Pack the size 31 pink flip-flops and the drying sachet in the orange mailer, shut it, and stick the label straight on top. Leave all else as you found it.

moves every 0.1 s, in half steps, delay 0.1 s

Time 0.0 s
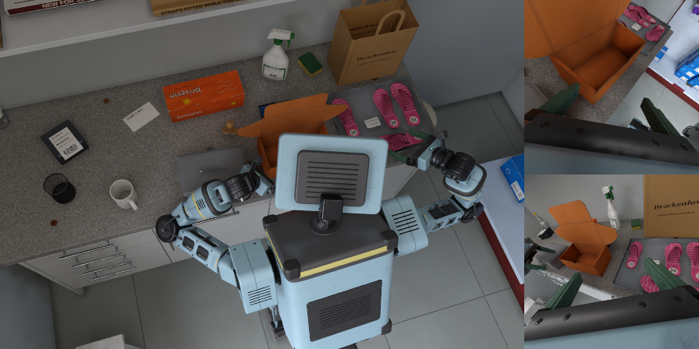C566 R633845437434543561571508570110e702891396 L527874420556564553571495430110e442892374

hold
R500496500 L500496500
R500486498e498488504 L500486500e500486498
R500472498e496476504 L500472500e500472496
R500460498502500500500e498466502 L500460500502500500500e502460494
R500452498e500454502 L500452498e502454496
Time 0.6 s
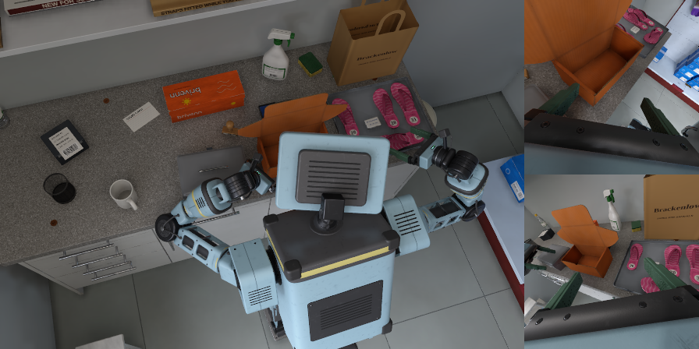C566 R633839436434543562571508570110e701886396 L527868420556563553571495430110e442886374

R500444498e502446502 L500444498e502446500
R500452500500500500500e502452500 L500450500e502450496
R500458500e500460498 L500458500e502454492
R502462498e498466496 L500464498500500502500e501460488
R502456498502500500500e498462496 L500458498e501454488
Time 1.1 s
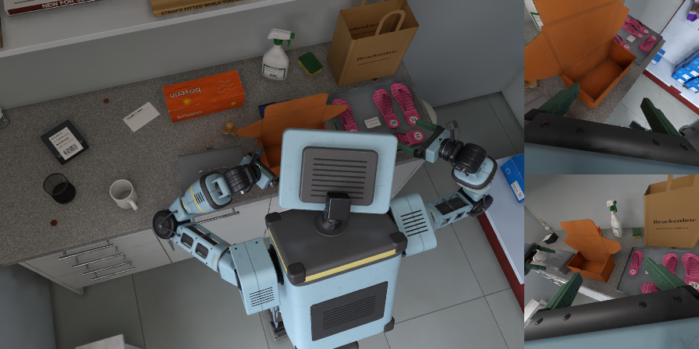C566 R633825436434542562571508570110e702873396 L527855420556563554571496430110e443873372

R500456498e498458496 L502454500502500500500e501452486
R500458498e500460494 L500456500e501454482
R500460498e498462492 L500458500e501454480
R500458500e498460492 L500460498e503454478
R500458500e500460490 L500460498e505454476
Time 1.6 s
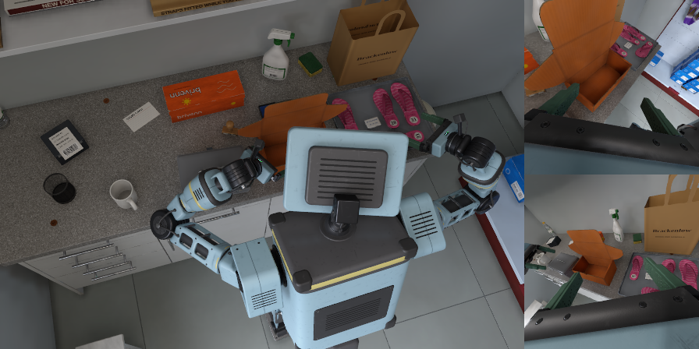C566 R633813435434542562571507571110e701861395 L527843420556563554571497430110e444860367

R500460500e499458486 L500460500e505452474
R498464500e499462484 L500464502e507454470
R498474504498500500500e497470482 L500476502498500500500e506460464
R498490506e497482484 L498492504e507476470
R496502508496500500500e498494492 L498504504496500498500e503494484
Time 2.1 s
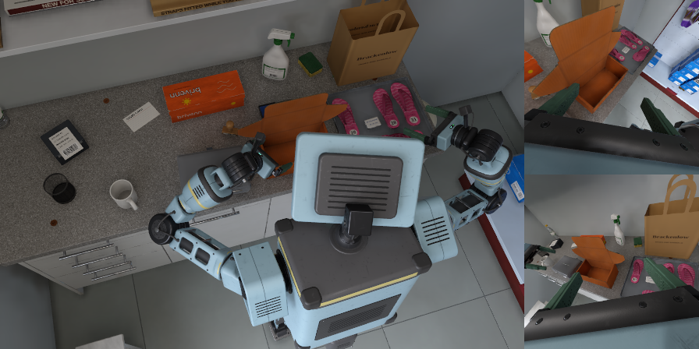C566 R633805436434542562571508570110e701852390 L527834420556563554571497430110e445848359

R498506506 L500510502e500504498
hold
R502494496502500500500
L500492498
R500498498 B499499500
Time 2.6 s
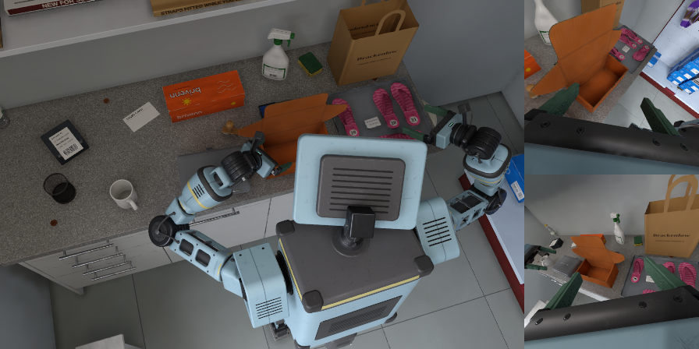C566 R633806437434543561571508570110e701852390 L527836420557564553571495430110e445849359

B493494498
B482486496
B472479494
B467475492
B467474492
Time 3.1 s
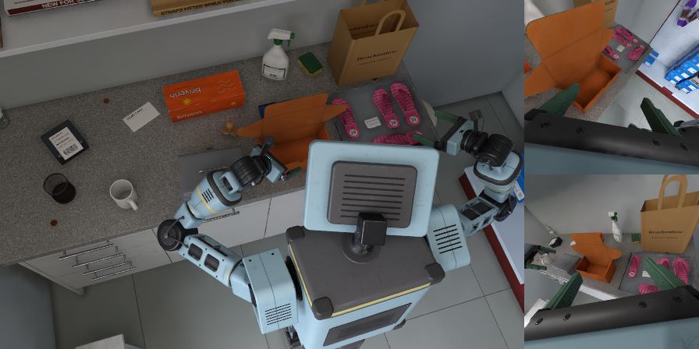C566 R646806428435543562572508569110e713852380 L540836413558564551570495429110e457849353

B473478494
B482486496
hold
hold
hold
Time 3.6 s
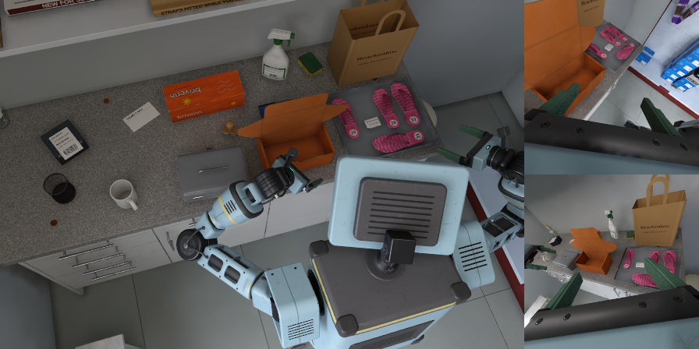C566 R656806420436543563573508568110e722852372 L550835407558564551569495428110e466849349

hold
hold
hold
hold
hold
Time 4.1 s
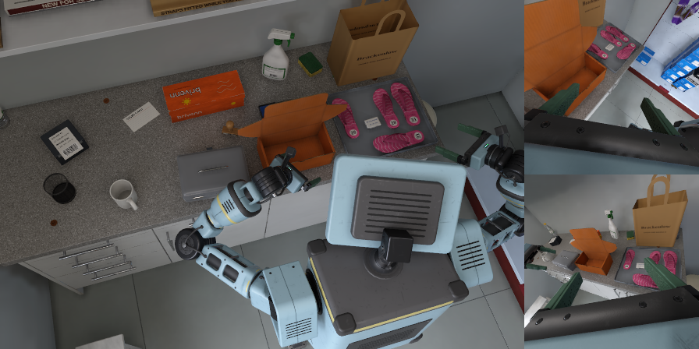C566 R656806421436543563573508568110e722852373 L549836408558564551569495428110e466849349

E503499
E522494
E552487
E582479
E598475
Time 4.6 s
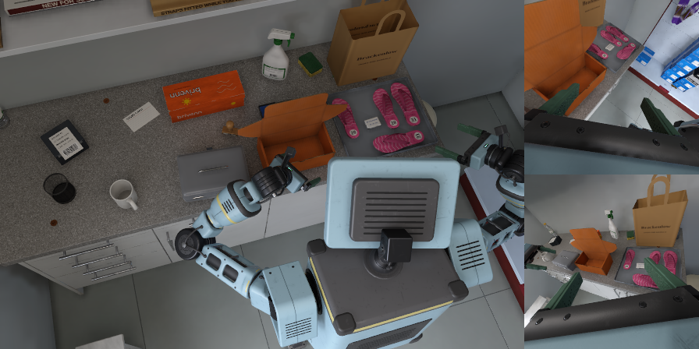C566 R656806421436543563573508568110e722852373 L549836408558564551569495428110e466849349

E592476
E564483
hold
hold
hold
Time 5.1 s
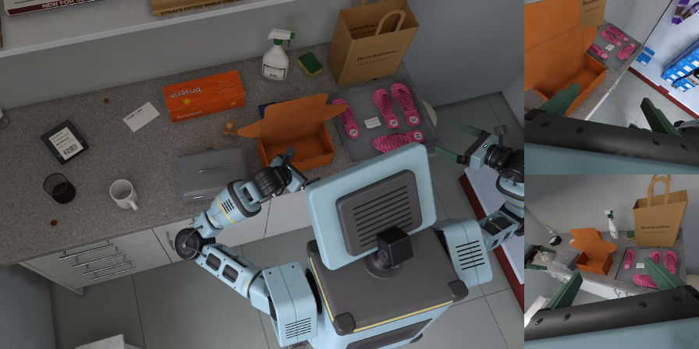C566 R655806421436543563573508568110e722852373 L549836408558564551569495428110e466849349

hold
R500500500
hold
R500502500500500500460
R501520512500492496460
R502546529498482490460
R502568543497476488472
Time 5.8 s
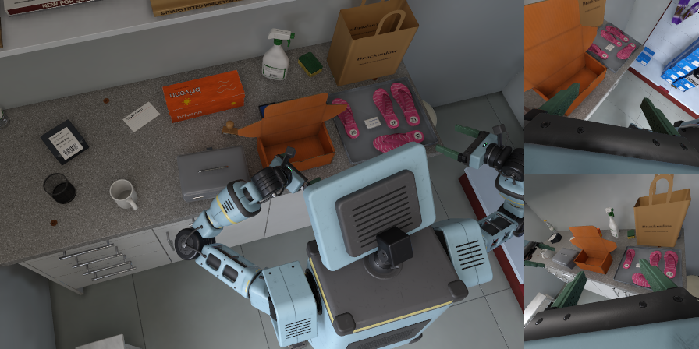C566 R656811424433546559568506573080e721855372 L549835408558564551569495428110e466849349

R504578548498472486500
R504582548499470484500
R504582548499470484500
R503584550497470483500
R505584551497470483500
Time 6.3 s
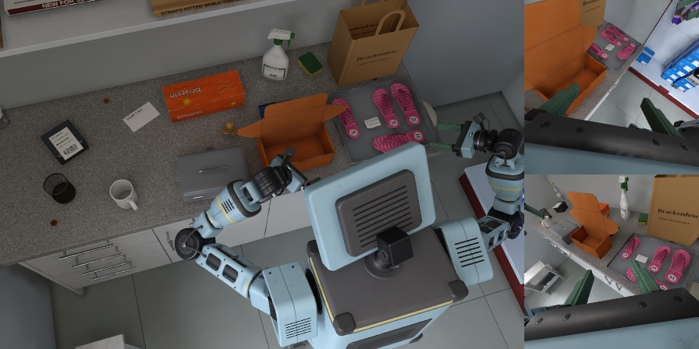C566 R657834438427558537545500589066e717862372 L549835408558564551569495428110e466849349

R508582550499470484500
R506582549500470482500
R505580551500470482500e480494537
R507582552499470484500
R505582551499470484500
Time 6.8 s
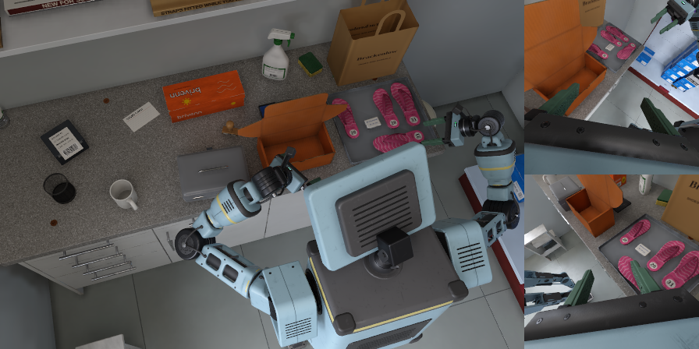C566 R659857452430570514517497598066e713860381 L549836408558564551569495428110e466849349

R508580550500470482500
R508580550500470482500
R507582552500470482500e457482555
R507572547499474484500e458478551
R506556538500480487500
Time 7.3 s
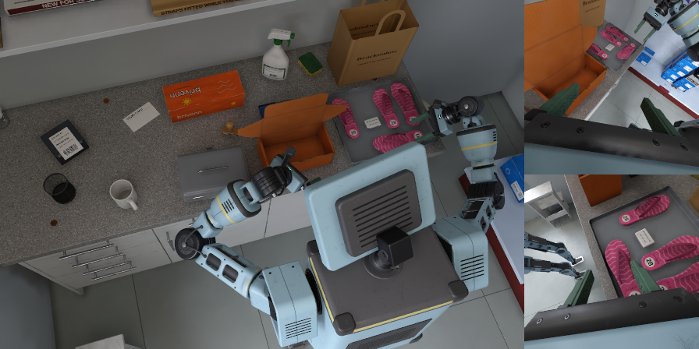C566 R661878465440580494489499599066e702856395 L549835408558564551569495428110e466849349

R505536522500486491500
R503512508
hold
hold
R488520501500504500500
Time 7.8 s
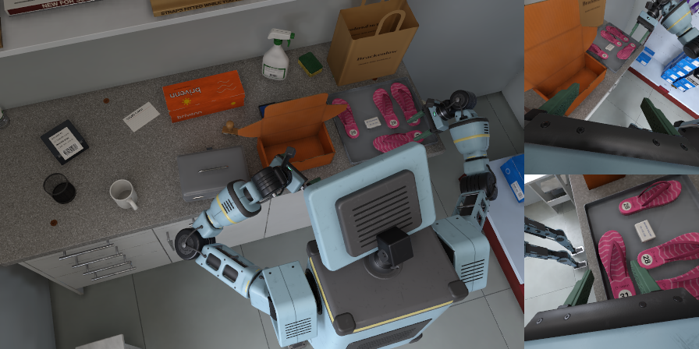C566 R662883468443582490483500598066e698855399 L549835408558564551569495428110e466849349

R477540502500506500500
R475548502500504500500
R482542500
R487540500500502500500
R489536499500502500500
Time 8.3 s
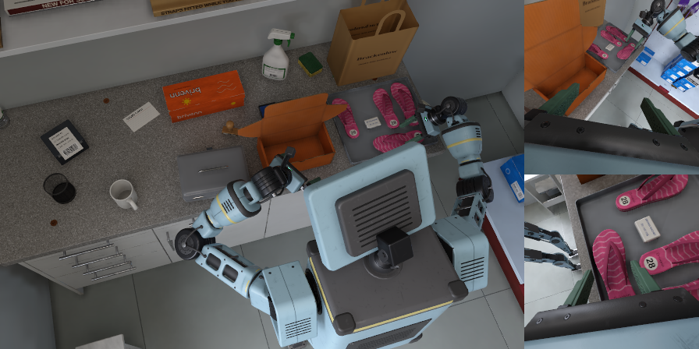C566 R657895469443582492486500599066e696860397 L549835408558564551569495428110e466849349

R492532498
R496530498
R498520499
hold
hold
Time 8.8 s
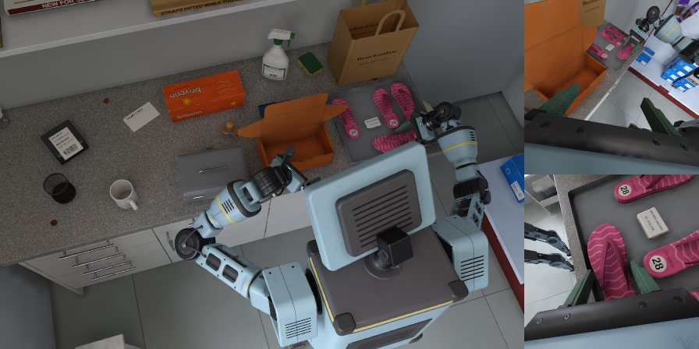C566 R656901468443582492486500599066e695863397 L549835408558564551569495428110e466849349

R500498500500500500497
R500498500500500500496
R500500500500500500497
hold
R500500500500500500497
hold
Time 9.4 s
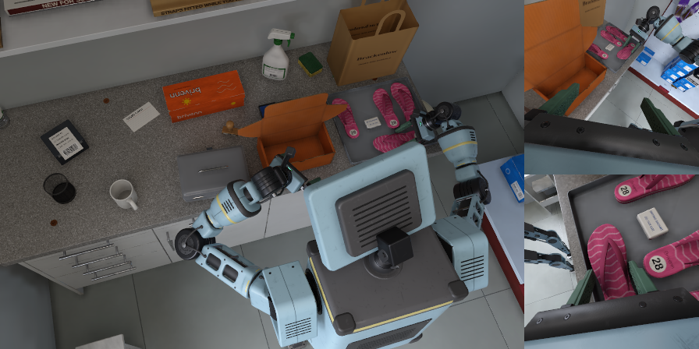C566 R656901468443582492486500599057e695863397 L549835408558564551569495428110e466849349

R500500500500500500497
hold
R500500500500500500497
hold
R500500500500500500497
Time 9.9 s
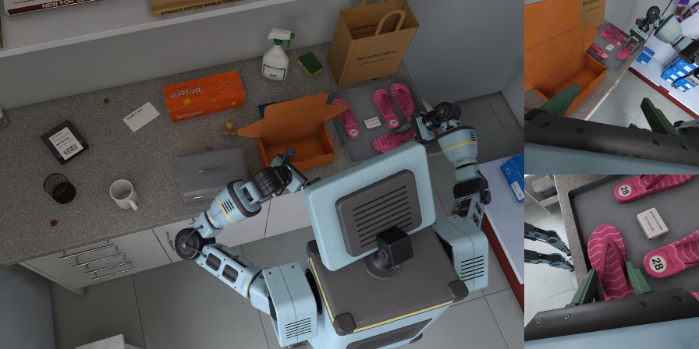C566 R656901468443582492486500599051e695863397 L549835408558564551569495428110e466849349

hold
R500500500500500500497
hold
R500500500500500500497
hold
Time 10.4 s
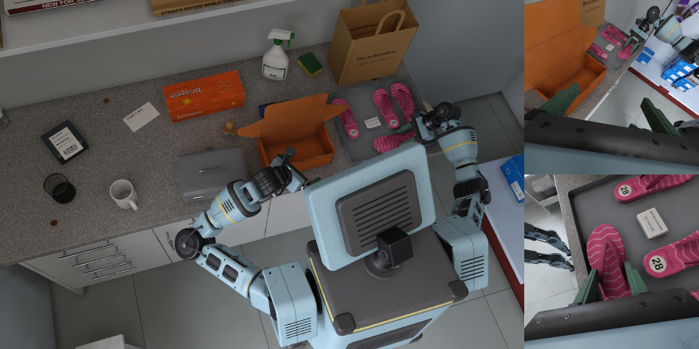C566 R656901468443582492486500599045e695863397 L549835408558564551569495428110e466849349

R500498500
R500488500500500500497
R500474500
R502454501
R500436500500500500497
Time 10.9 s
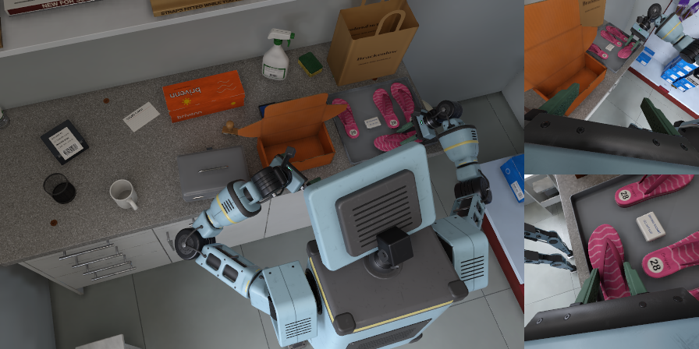C566 R656895468443582492486500599042e696861397 L549835408558564551569495428110e466849349

R493426497
R481426493e498486510
R455438488500500500497
R427450481
R410462476500498500500
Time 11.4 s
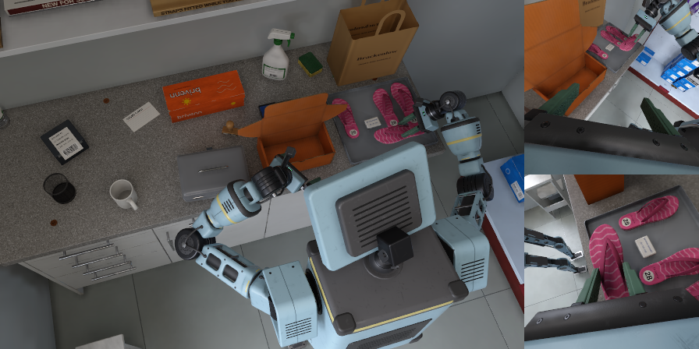C566 R646877466443582492486500599039e695858400 L549836408558564551569495428110e466849349

R402470474
R399478475499498502497
R398482477499498502500
R401486480
R403490481e444512520
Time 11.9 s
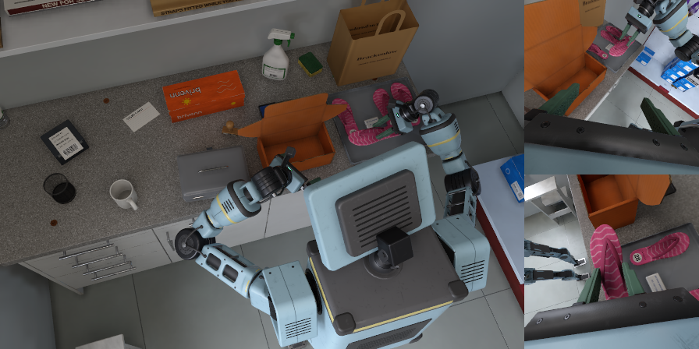C566 R618872460443582491485500599037e684860405 L549835408558564551569495428110e466849349

R406494485e441512517
R405496486502498501497e441506519
R404498488e440502516
R405502486e436502514
R404498488
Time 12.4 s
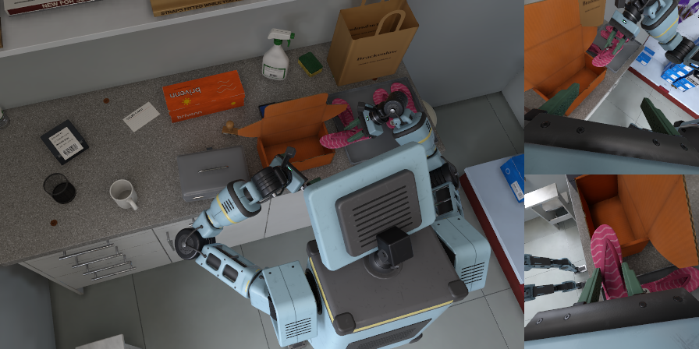C566 R592871456443582491484499599036e667862409 L549835408558564551569495428110e466849349

R404502488
R404502488
R404502488
R404500488
R407500487
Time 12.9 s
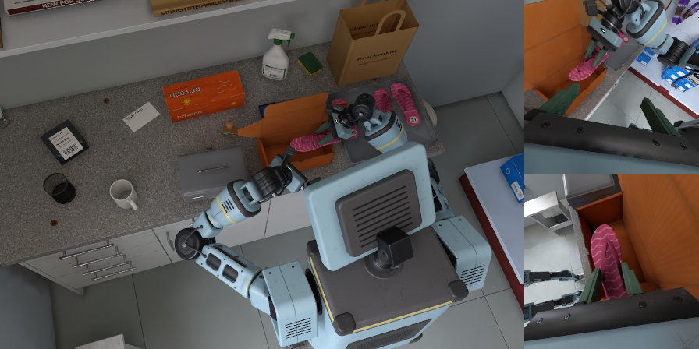C566 R565872453443582491484500599035e648859412 L549836408558564551569495428110e466849349

R418500491e435490498
R435500492
R465500495
R489498499
hold
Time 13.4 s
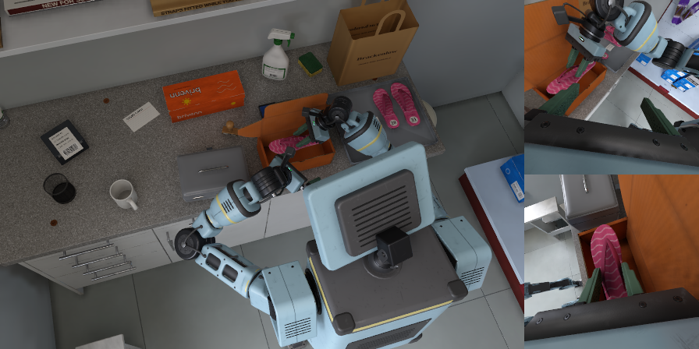C566 R551872452443582491484500599035e637856412 L549835408558564551569495428110e466849349

hold
R501518512500498500500
R499538522
R499556517500498500500
R498566508
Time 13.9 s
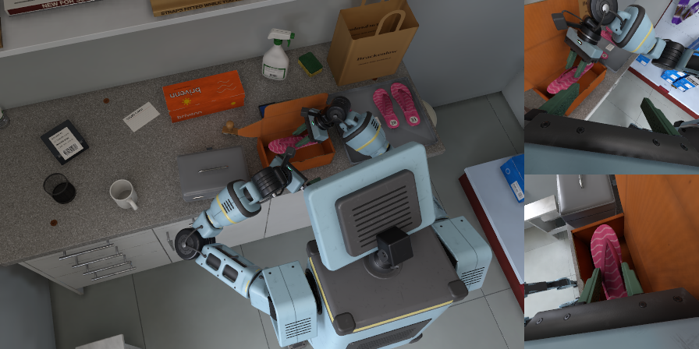C566 R550880455444582490483500599035e636858411 L549836408558564551569495428110e466849349

R499570502
R500568500
R500560500
R500548500
R500538500
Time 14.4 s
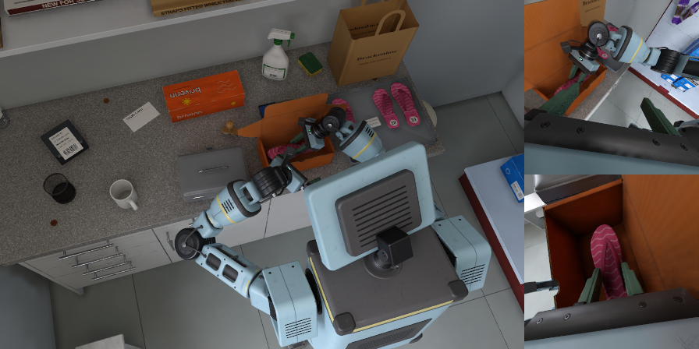C566 R550897455444582490483500598035e636864408 L549835408558564551569495428110e466849349

R500530500
R500516500
hold
R500500500
hold
R500500500499500502531
hold
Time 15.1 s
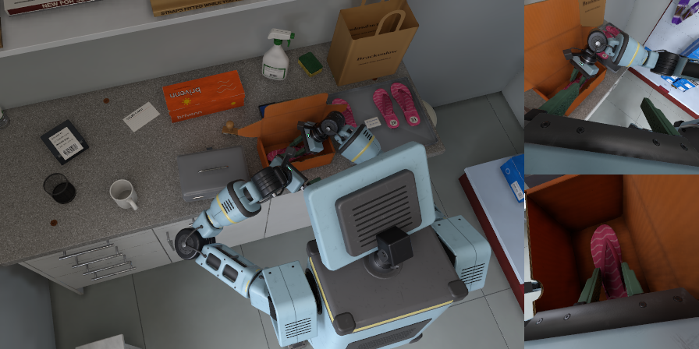C566 R550901455444582490483500598036e636865407 L549835408558564551569495428110e466849349

hold
hold
R500496500
R501482498e496498500
R501460498e498492504
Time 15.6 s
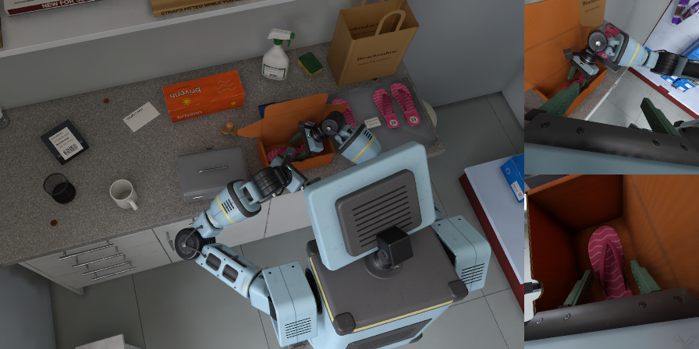C566 R551900455443582490483500599066e636865407 L549836408558564551569495428110e466849349

R502438496e501480512
R504422497e503472517
R505410494e502468519
R515414492e507472519
R542430491
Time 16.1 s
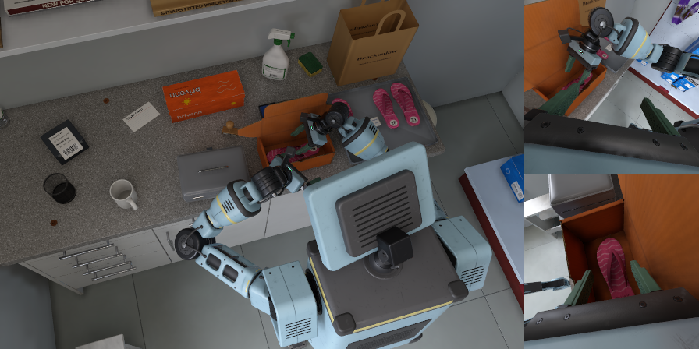C566 R551881454443582490483500598066e637859411 L549836408558564551569495428110e466849349

R571454489
R592480492498502499500
R599498496498504499500
R599508506500510500500
R598510522499518502500e577524481
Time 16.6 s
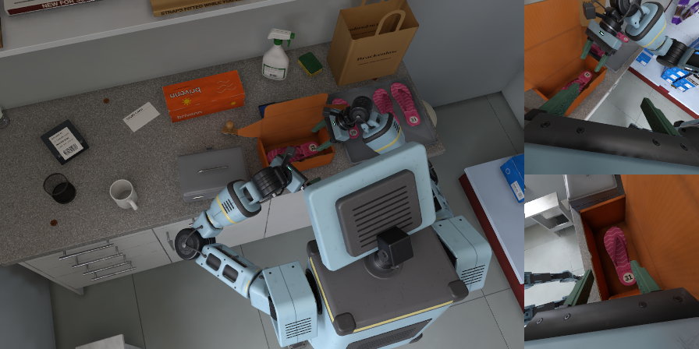C566 R573872452443582492486500599066e658862410 L549836408558564551569495428110e466849349

R594510535499526502500e569520479
R587512545501532503500
R583512550501534503500
R580512551499534502500
R577512552500534500500
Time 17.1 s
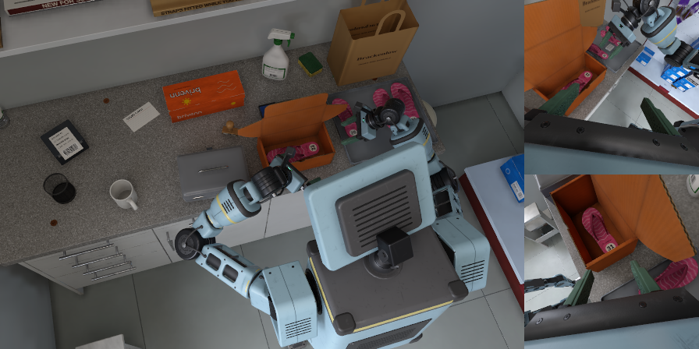C566 R598875462441580509513499599066e675866405 L549835408558564551569495428110e466849349

R580514551502536501500
R580514551501536503500e539508478
R580512551501534503500
R580512551501534503500
R581510549502536501500
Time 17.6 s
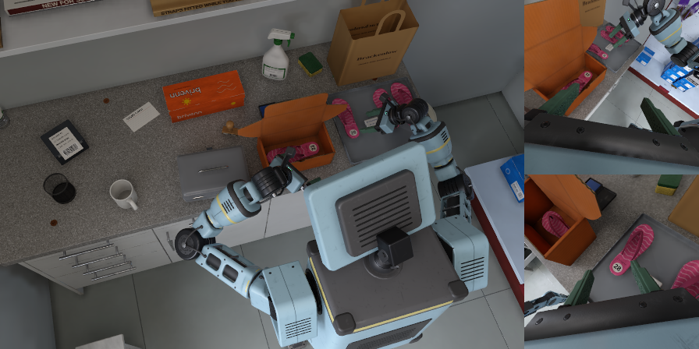C566 R621878476446579528545499589066e686866400 L549835408558564551569495428110e466849349

R581512549502536501500
R582512552501536503500
R584512552501534503500
R583512550502534501500e512500493
R584512548502536501500e507500494
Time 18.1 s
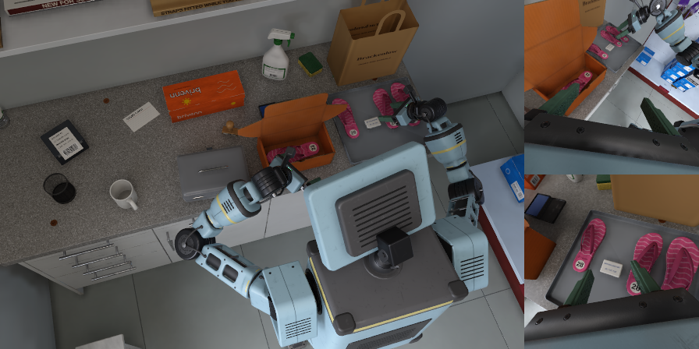C566 R644881490457578546572499569066e692865397 L549835408558564551569495428110e466849349

R581512549501536503500
R585510551502536501500
R582512547502534501500
R572510540502530501500
R557508533502524501500
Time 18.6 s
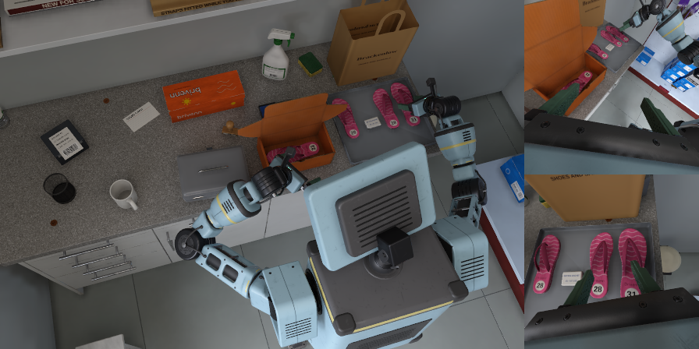C566 R667884503473577558591500542066e693863398 L549836408558564551569495428110e466849349

R531504519500512500500
R509502504500504500500
hold
hold
R492522518
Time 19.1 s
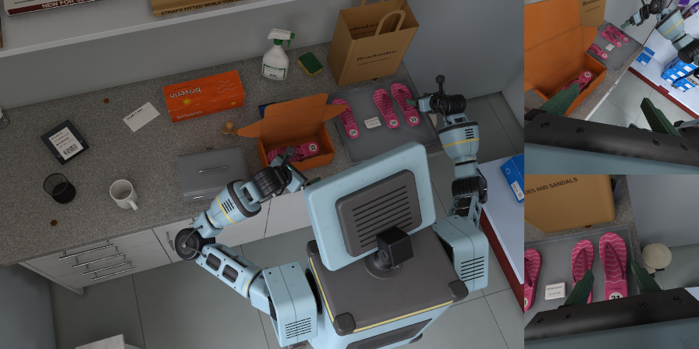C566 R673885506478576561594500534066e693862398 L549835408558564551569495428110e466849349

R487546533
R487552532
R492546523
R494542513
R497538507
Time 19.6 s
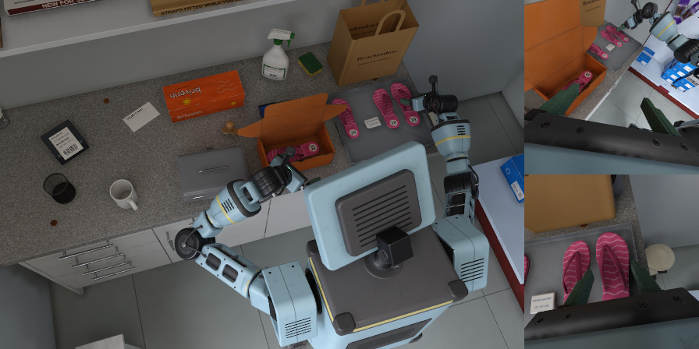C566 R670897512478576561594500534066e685863403 L549836408558564551569495428110e466849349

R498522504
hold
hold
hold
R502500501498500499497
R500500500498500499496
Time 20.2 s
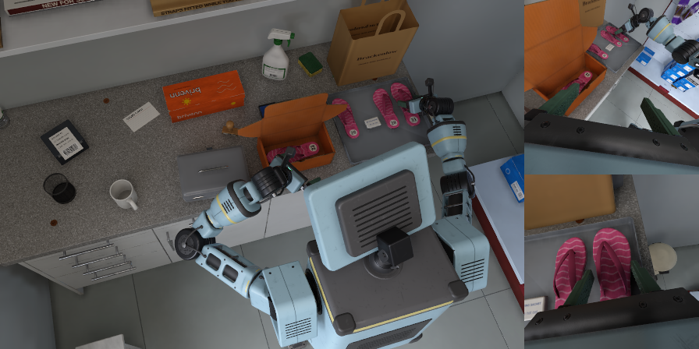C566 R670901513478576561594500534066e684863403 L549835408558564551569495428110e466849349

R500500500500500500497
hold
R500500500500500500497
hold
R500500500500500500497
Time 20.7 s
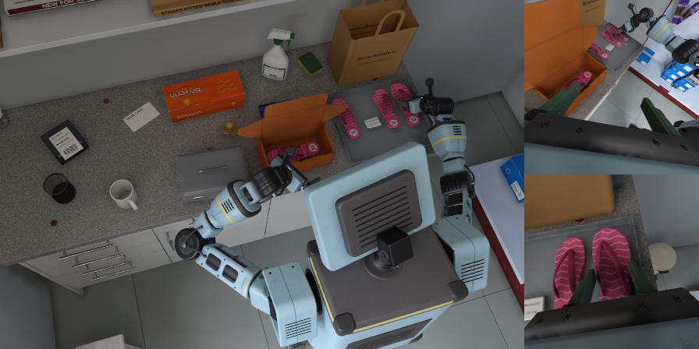C566 R670901513478577560594500534057e684863403 L549835408558564551569495428110e466849349

hold
R500500500500500500497
hold
R500500500500500500497
hold
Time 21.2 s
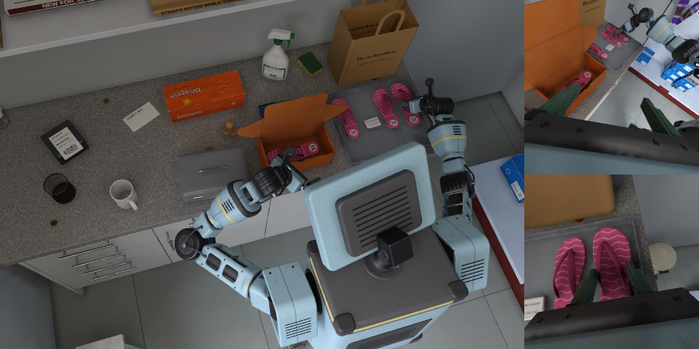C566 R670901513478577560594500534048e684863403 L549835408558564551569495428110e466849349

R500500500500500500497
hold
R500500500500500500497
hold
R500498500
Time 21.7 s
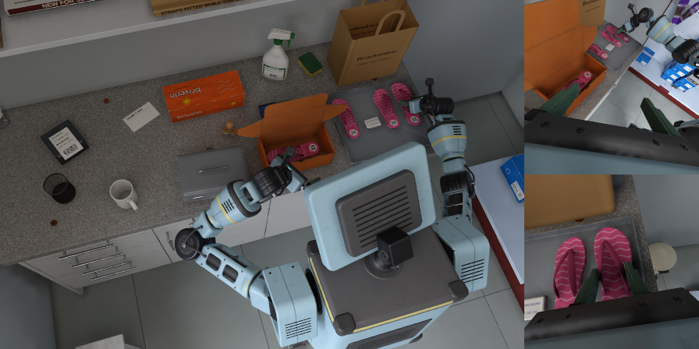C566 R670901513478577560594500534044e684863403 L549835408558564551569495428110e466849349

R502488501500500500497
R502472501
R503452499
R499436497500498500497e507488503
R493428492500494500500
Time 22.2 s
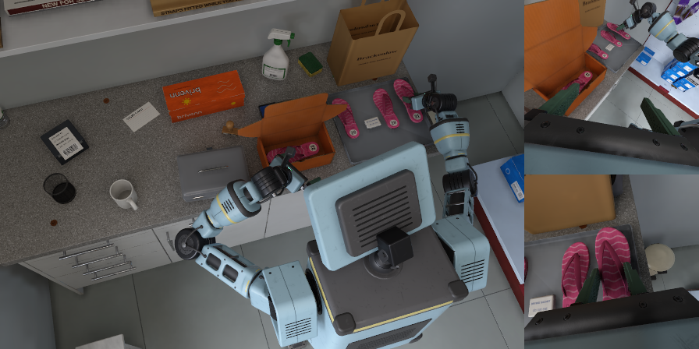C566 R670891513478577560594500535041e686860404 L549835408558564551569495428110e466849349

R483430485500488500500
R470444470502478501497
R456466457501470503500
R452482451501466503500
R450488450501464503500
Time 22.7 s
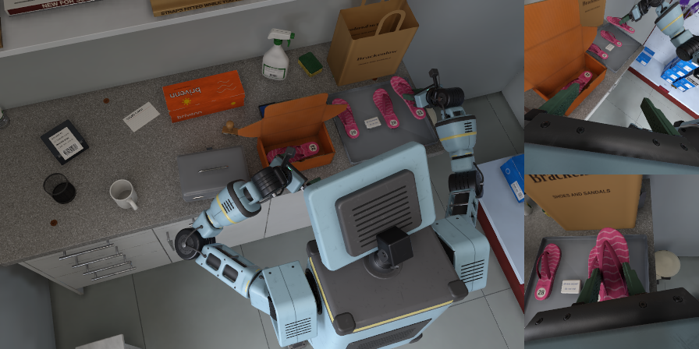C566 R661878504464576555584501554039e690860402 L549835408558564551569495428110e466849349

R449492449501464503497
R450492450501464503500
R451492448501464503500
R451492448501464503500e498512495
R451492448501464503500
